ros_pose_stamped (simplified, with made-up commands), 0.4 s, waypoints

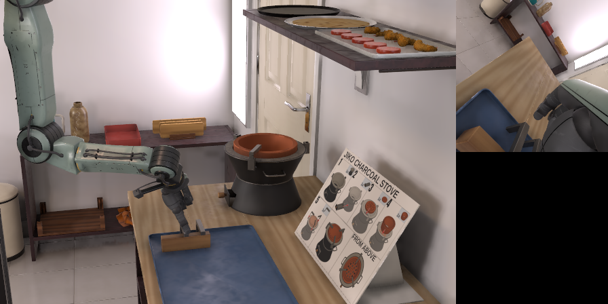R 434 -46 84, 34 -3 -94, 9 100 0, 67, tips 19 -3 149, 19 115 150, 8 52 90, -13 48 80. Base. Camera 57 -1643 860, 29 90 -33, 95 -30 0
pose: {position: {x: 0.4338, y: -0.0461, z: 0.0845}, orientation: {x: 0.047, y: 0.984, z: -0.007, w: 0.171}}
gripper: {position: 0.0671}
thumb: {thumb_x: 0.0193, thumb_y: -0.0026, thumb_z: 0.1490}
index: {index_x: 0.0193, index_y: 0.1150, index_z: 0.1500}
middle: {middle_x: 0.0078, middle_y: 0.0523, middle_z: 0.0898}
ring: {ring_x: -0.0132, ring_y: 0.0481, ring_z: 0.0800}
base: {forward: 0.0000, left: 0.0000, turn_left: 0.000}

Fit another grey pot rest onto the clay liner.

pose: {position: {x: 0.4357, y: -0.0461, z: 0.0620}, orientation: {x: 0.052, y: 0.984, z: -0.009, w: 0.168}}
gripper: {position: 0.0669}
thumb: {thumb_x: 0.0194, thumb_y: -0.0026, thumb_z: 0.1490}
index: {index_x: 0.0193, index_y: 0.1145, index_z: 0.1505}
middle: {middle_x: 0.0079, middle_y: 0.0520, middle_z: 0.0894}
ring: {ring_x: -0.0132, ring_y: 0.0481, ring_z: 0.0803}
base: {forward: 0.0002, left: 0.0000, turn_left: 0.001}
